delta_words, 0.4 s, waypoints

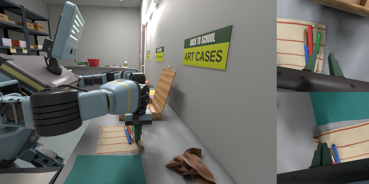R 3 344 569, 0 100 6, -99 1 -13, 2. L -3 321 737, 1 100 -8, 100 0 7, 30. Base. Camera 398, 0 23 97, 100 -2 0

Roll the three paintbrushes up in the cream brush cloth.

R right 13 up 14 near 2 tipaway 0 close 2 L right 0 B500500500
